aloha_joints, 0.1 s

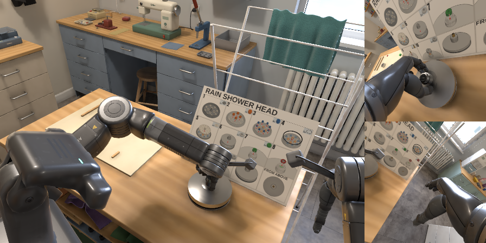R joints 109 49 -58 88 -101 97 -157, 557 -277 255, 0 0 -100, 97 24 0, 96, tips 15 -12 123, 21 106 124, 4 106 125, -13 107 122, -28 104 102. L joints 118 9 -107 84 78 -97 117, 570 44 63, 0 0 -100, -69 -72 -1, 43, tips 15 -17 124, 23 -76 125, 6 -76 125, -10 -40 66, -21 -39 59. Torso joints 191. Base. Camera 61 -323 748, 57 58 -58, 73 -68 3
[2.062, 0.154, -1.859, 1.459, 1.354, -1.687, 2.046, 0.45, 0.015, -0.017, 0.124, 0.023, -0.076, 0.125, 0.006, -0.076, 0.125, -0.010, -0.040, 0.066, -0.021, -0.039, 0.059, 1.903, 0.852, -1.005, 1.531, -1.756, 1.688, -2.749, 1.00, 0.015, -0.012, 0.123, 0.021, 0.106, 0.124, 0.004, 0.106, 0.125, -0.013, 0.107, 0.122, -0.028, 0.104, 0.102, 0.191, 0.000, 0.000, 0.000]

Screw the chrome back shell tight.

[2.063, 0.158, -1.858, 1.465, 1.352, -1.685, 2.040, 0.39, 0.015, -0.021, 0.124, 0.023, -0.073, 0.125, 0.006, -0.072, 0.125, -0.010, -0.040, 0.066, -0.021, -0.039, 0.059, 1.903, 0.852, -1.005, 1.531, -1.756, 1.688, -2.749, 1.00, 0.015, -0.012, 0.123, 0.021, 0.106, 0.124, 0.004, 0.106, 0.125, -0.013, 0.107, 0.122, -0.028, 0.104, 0.102, 0.191, 0.000, 0.000, 0.000]
